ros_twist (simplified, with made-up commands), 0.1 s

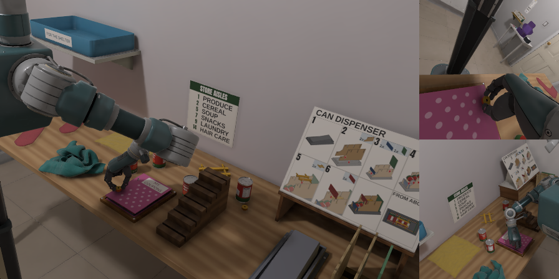R 328 -1 50, -1 0 -100, -86 52 1, 15, tips 15 34 124, 24 64 125, 5 63 125, -10 40 60, -21 39 54. Base. Camera -227 -974 861, 63 62 -47, 73 -68 10

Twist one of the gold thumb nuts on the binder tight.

twist: {linear: {x: -0.004, y: -0.007, z: -0.001}, angular: {x: -0.01, y: 0.01, z: -1.99}}
gripper: {position: 0.000}
thumb: {thumb_x: 0.000, thumb_y: 0.000, thumb_z: 0.000}
index: {index_x: 0.000, index_y: 0.000, index_z: 0.000}
middle: {middle_x: 0.000, middle_y: 0.000, middle_z: 0.000}
ring: {ring_x: 0.001, ring_y: 0.004, ring_z: -0.013}
little: {little_x: 0.000, little_y: 0.000, little_z: 0.000}
cmd_vel: {linear: {x: 0.000, y: 0.000}, angular: {z: 0.00}}
